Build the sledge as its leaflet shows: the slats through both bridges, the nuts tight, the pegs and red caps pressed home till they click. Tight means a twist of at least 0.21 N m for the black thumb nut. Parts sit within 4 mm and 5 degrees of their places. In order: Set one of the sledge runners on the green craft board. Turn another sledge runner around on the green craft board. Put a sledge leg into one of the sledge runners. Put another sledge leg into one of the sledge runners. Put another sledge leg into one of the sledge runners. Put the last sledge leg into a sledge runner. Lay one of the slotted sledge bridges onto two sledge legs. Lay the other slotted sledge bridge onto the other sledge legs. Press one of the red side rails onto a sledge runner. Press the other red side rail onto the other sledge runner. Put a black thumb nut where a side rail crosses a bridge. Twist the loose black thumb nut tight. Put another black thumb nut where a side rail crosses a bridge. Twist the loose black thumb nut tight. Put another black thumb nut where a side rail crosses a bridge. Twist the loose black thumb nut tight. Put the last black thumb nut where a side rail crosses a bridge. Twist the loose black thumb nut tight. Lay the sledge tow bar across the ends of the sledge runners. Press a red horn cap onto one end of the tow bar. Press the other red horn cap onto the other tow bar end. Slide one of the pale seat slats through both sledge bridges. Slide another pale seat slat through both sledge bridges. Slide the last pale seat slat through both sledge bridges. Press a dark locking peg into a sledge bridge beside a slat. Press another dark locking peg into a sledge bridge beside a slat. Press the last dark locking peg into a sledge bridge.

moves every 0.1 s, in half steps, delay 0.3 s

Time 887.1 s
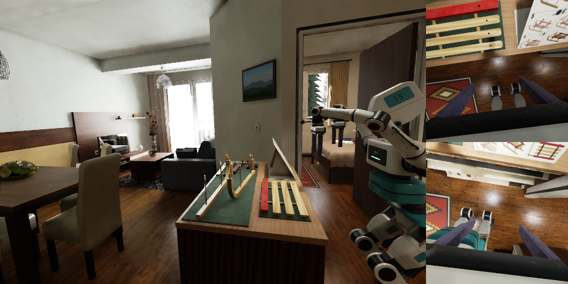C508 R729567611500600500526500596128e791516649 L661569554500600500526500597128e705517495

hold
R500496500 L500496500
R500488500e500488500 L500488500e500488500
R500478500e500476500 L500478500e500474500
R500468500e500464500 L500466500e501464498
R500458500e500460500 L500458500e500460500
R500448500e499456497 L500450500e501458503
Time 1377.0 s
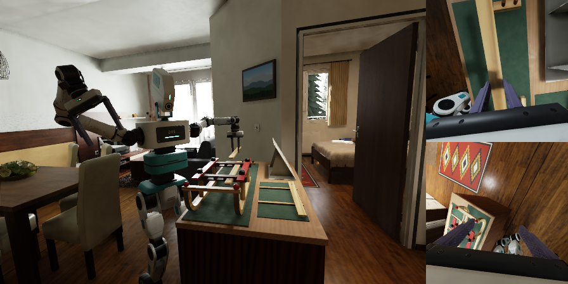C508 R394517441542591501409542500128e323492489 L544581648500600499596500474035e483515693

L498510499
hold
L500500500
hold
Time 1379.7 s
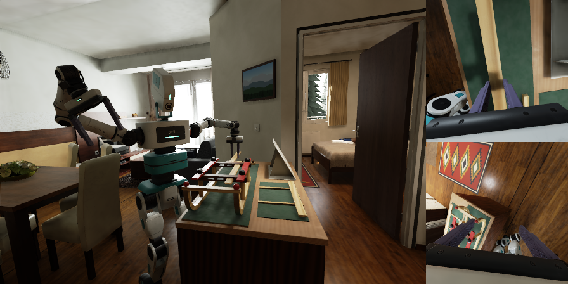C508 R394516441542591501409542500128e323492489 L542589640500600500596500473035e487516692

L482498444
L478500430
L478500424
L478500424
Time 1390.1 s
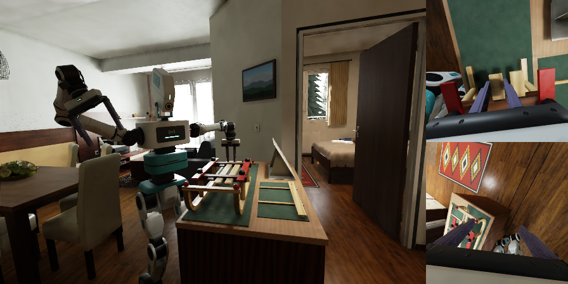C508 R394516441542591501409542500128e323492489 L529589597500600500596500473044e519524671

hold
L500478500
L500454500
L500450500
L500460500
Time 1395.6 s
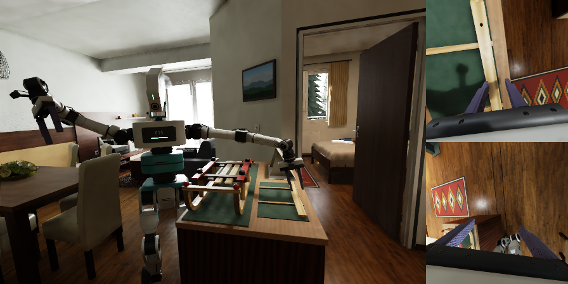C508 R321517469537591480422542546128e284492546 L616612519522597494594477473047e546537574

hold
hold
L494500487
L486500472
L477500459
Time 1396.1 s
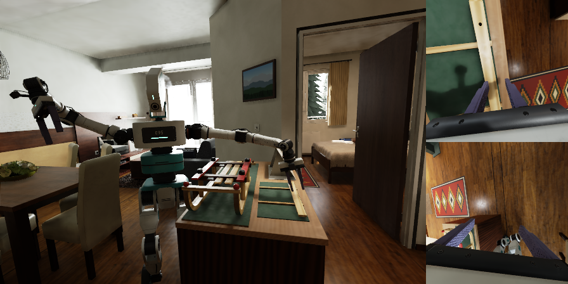C508 R321517469537591480422542546128e284492546 L617612519524597494593476474047e546537573

L476500457500498500500
L482500465
L486500477
L494500487
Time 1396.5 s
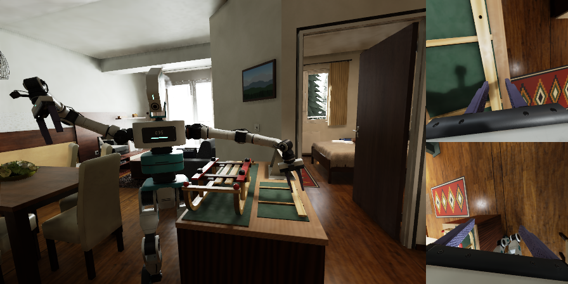C508 R321516469536591480422542546128e284492546 L614612513523597494593476474047e545537570

hold
L499500497
hold
hold
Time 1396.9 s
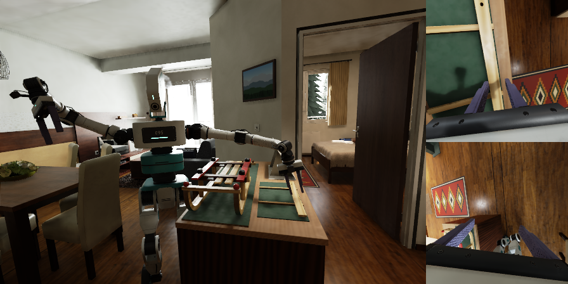C508 R321516469536591480422542546128e284492546 L611612508524597494594476475047e544538566

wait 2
L506502527501500504500
L513504550501500509500
L515504553501500509500
L510502541502500507500
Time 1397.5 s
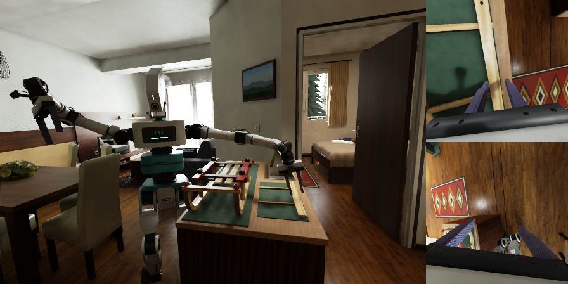C508 R321516469536591480422542546128e284492546 L611612507524597494594476475047e544538566

L505500525
L503500511501500503500
L501502504
hold
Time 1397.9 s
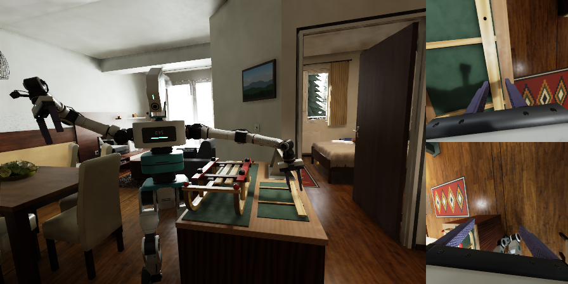C508 R321516469537591480422542546128e284492546 L613613518518598495595482474047e545537570

L500500500
hold
hold
hold
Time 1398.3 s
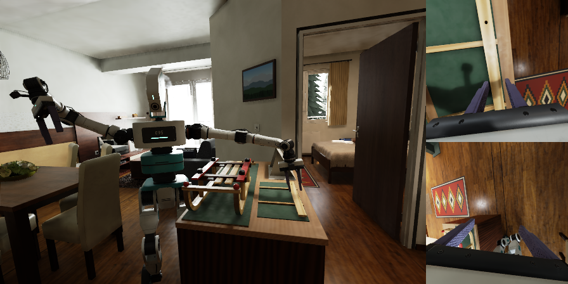C508 R321517469537591480422542546128e284492546 L613613519517598495595483474047e545537570

L500516500
L502532501
L500536500
L501532498
L500518500
L500506500
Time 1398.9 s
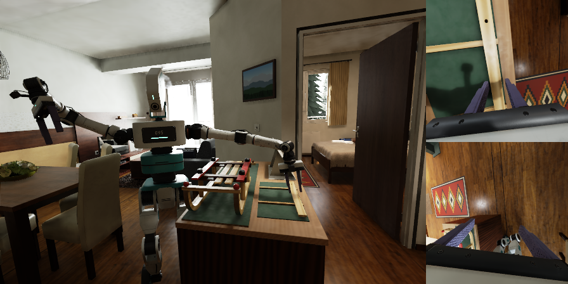C508 R321516469537591480422542546128e284492546 L614617519517599496595483474047e544539569

hold
hold
hold
L500504500
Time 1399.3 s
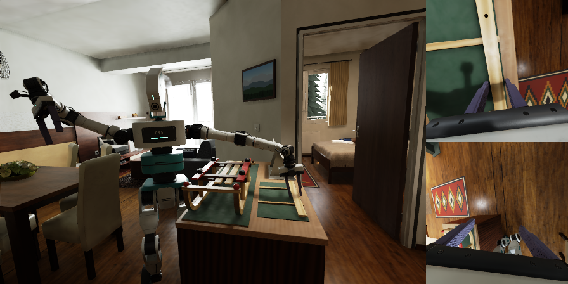C508 R321516469537591480422542546128e284492546 L614621519517598495595483474047e544541567

L500508500
L500512500
L500512500
hold
hold
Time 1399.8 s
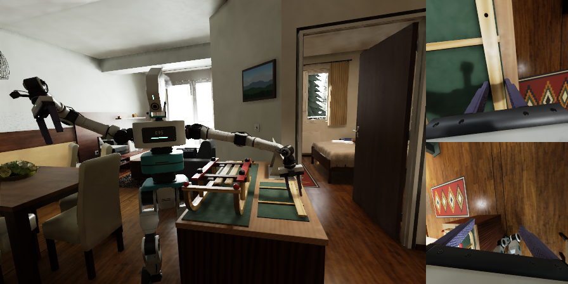C508 R321516469536591480422542546128e284492546 L614622519517598495595483474047e544541567

hold
L489504501501500504500
L477504505503500509500
L468500509505500516500
L461496511505502518500
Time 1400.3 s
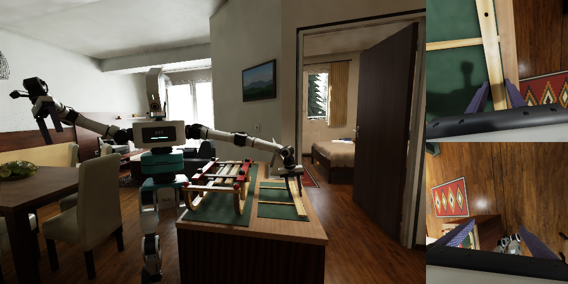C508 R321517469537591480422542546128e284492546 L614623519517599495595483474047e543542566

L464496507503502516500
L474496509505500512500
hold
L496500501501500503500
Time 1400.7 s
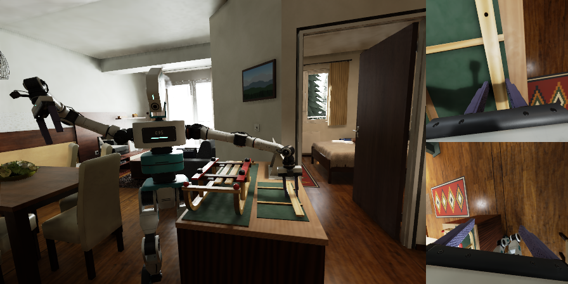C508 R321517469536591480422542546128e284492546 L607623521506600498596494474047e543541565

hold
L500500500500500500460
L500500500500500500460
L500500500500500500460
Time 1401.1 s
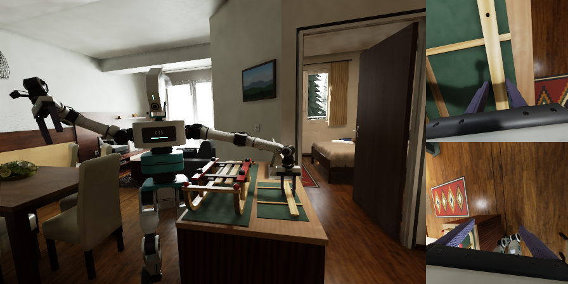C508 R321517469536591480422542546128e284492546 L604622522500600500596500473048e543541564

hold
L500500500500500500490
L500500500500500500490
L500500500500500500490
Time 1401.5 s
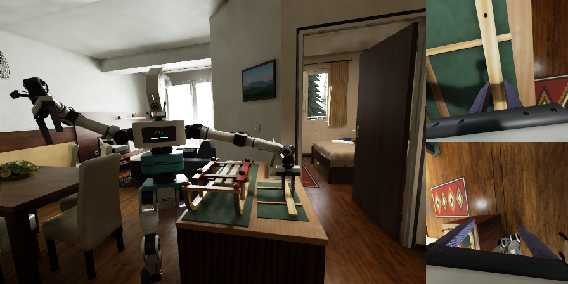C508 R321516469536591480422542546128e284492546 L604622522500600500596500473036e542541564

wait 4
L496474501500496500500
L490446499500492500500
L477422499500482500500
L463408497499474502500
L459402497499472502500
L457402497499470502500
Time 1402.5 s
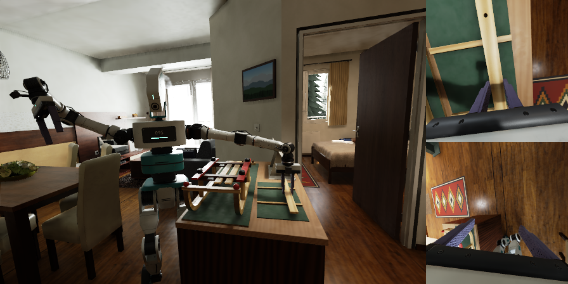C508 R321516469536591480422542546128e284492546 L602615522501600501598499478035e545537572

L457402497499468502500
L458402495499468502500
L458404495499470502500
L458408495499470502500
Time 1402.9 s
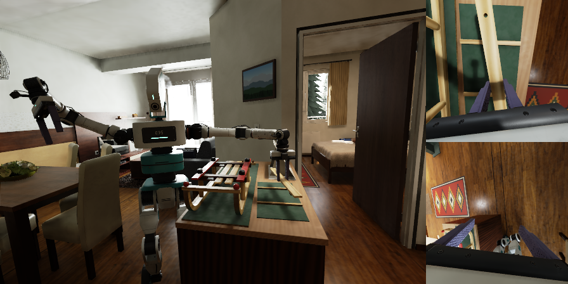C508 R321516469536591480422542546128e284492546 L593593521501600500600499501035e547530581

L457428497501468503500
L456454494501468503500
L454478494500468500500
L453492496500466500500
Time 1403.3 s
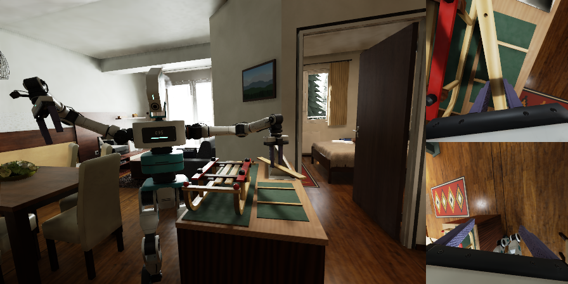C508 R321517469536591480422542546128e284492546 L584573520501600500597499525035e548527583

L453498497499464502500
L451500495499464502500
L450500492499464502500
L451500495499464502500
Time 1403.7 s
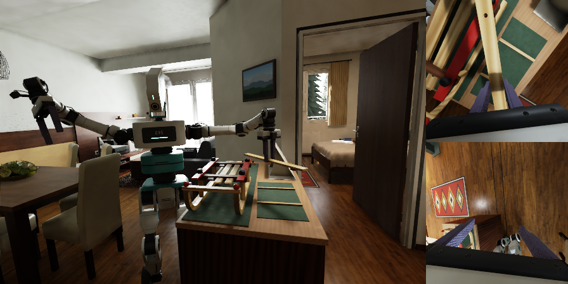C508 R321516469536591480422542546128e284492546 L575568519501600500589499546035e548527584

L451500497499464502500
L451498495502464501500
L451498495502466501500
L451500495499466502500
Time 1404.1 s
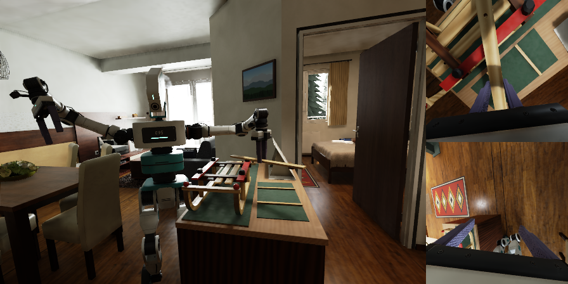C508 R321517469536591480422542546128e284492546 L564568518500600500572500569035e548527587

L451500495499464502500
L453500496500464500500
L451500495500464500500
L451500495499464502500
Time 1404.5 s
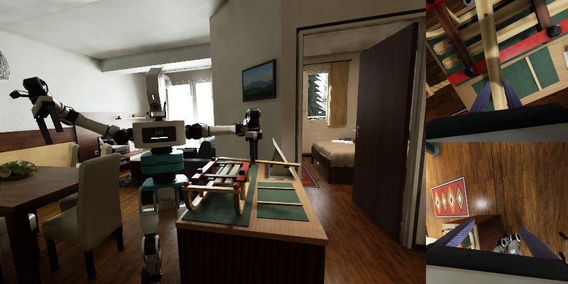C508 R321517469536591480422542546128e284492546 L553568517500600500551500586035e548527587

L451500495499464502500
L451498495501464503500
L451498495502464501500
L451500495500464500500
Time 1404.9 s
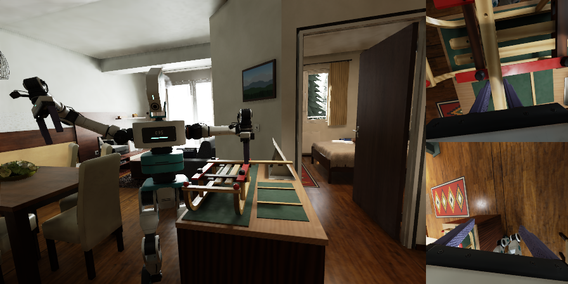C508 R321517469536591480422542546128e284492546 L541569516500600500521500598035e548527586

Re500502500 L453500496500466500500e499496489
L455498496499468502500
L463498497499474502500
L475500498500482500500
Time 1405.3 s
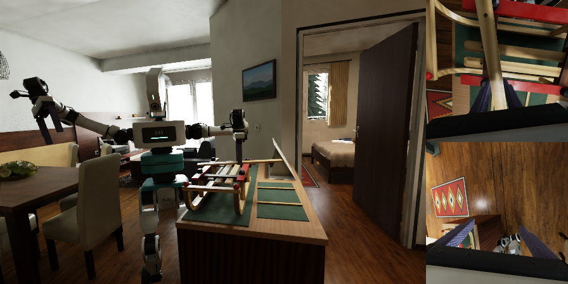C508 R321517469536591480422542546128e284492546 L532569515500600500497500600035e548528583

L490500499500490500500
L498500499
hold
hold
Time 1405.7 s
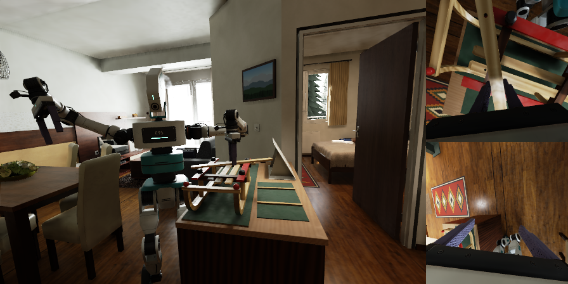C508 R321516469536591480422542546128e284492546 L524568514500600500477500597035e547527581

hold
B500500505
B500500513
B500500522
B500500531
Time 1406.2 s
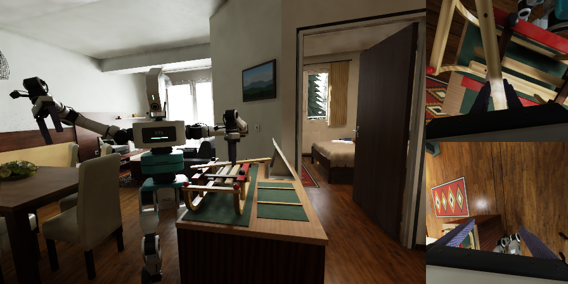C508 R321517469536591480422542546128e284492546 L523569514500600500475500597035e547527581

R503500499 B500500540
L501498503 B500500548
B500500555
B500500561
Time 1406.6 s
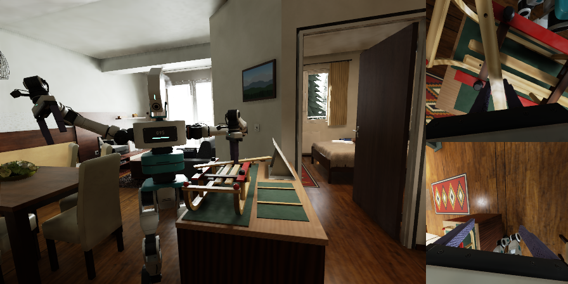C508 R329517463538591482419542541128e287492538 L528569522500600500469500595035e548527590

B500500566
B500500571
L499500502 B500500575
R502500501 B500500577
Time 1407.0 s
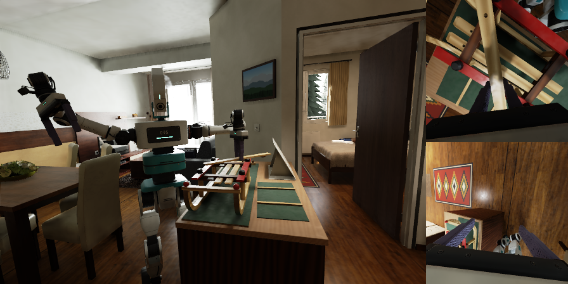C508 R351517452540591489413541527128e298492519 L538568543500600500454500589035e545527613

B500500579
B500500580
B500500579
B500500577
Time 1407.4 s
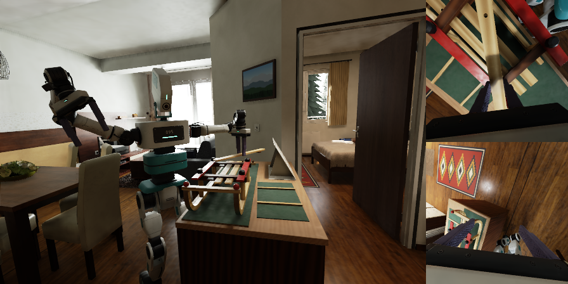C508 R384517442541591498409541507128e317492496 L545568573500600499435500576035e536527644

B500500575
B500500572
B500500567
B500500561
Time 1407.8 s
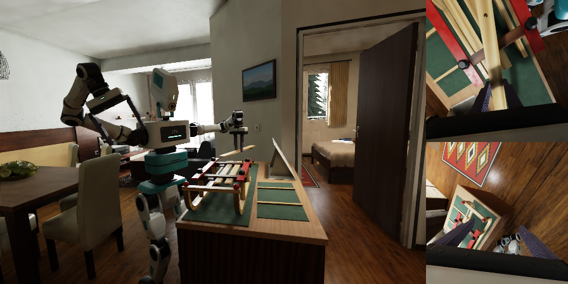C508 R425517441540591510411541482128e349492472 L544568611500600499417500555035e514527680

B500500554
R499500497 B500500547
L501500498 B500500540
R498500499 B500500532
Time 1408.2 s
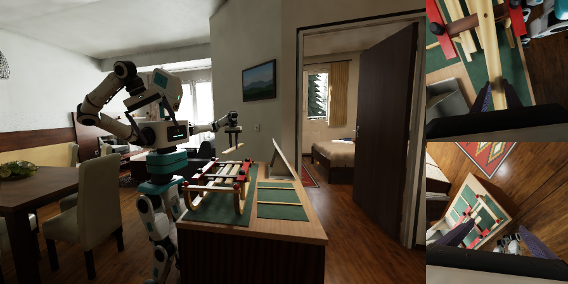C508 R451517447538591517415541466128e367492465 L538568635500600499408500540035e499527694

R498500499 B500500523
B500500514
R497500497 L501498498
hold
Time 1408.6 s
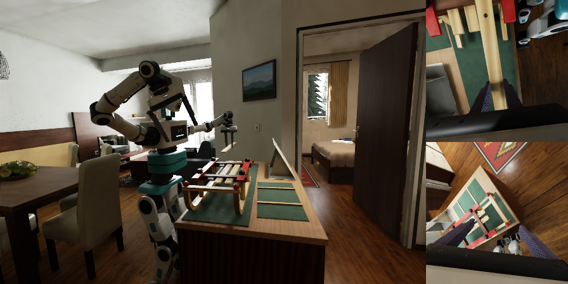C508 R469517453535591521421541456128e383492460 L531569651500600499404500528035e485527705

hold
hold
hold
L501522498
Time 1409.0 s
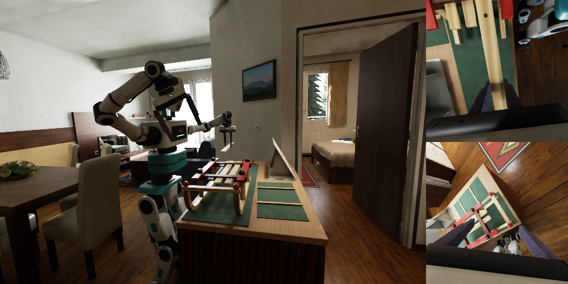C508 R471517454535591522422542454128e386492460 L529568653500600500403500525035e483527707

L501546496
L504568495500502500500
L504576493
L504562495
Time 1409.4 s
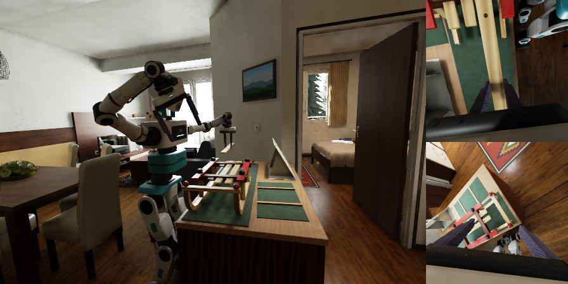C508 R471517454535591522422542454128e386492460 L530572653500600500403500525035e482527707

L503540497
L501522498
L500510500
L500502500
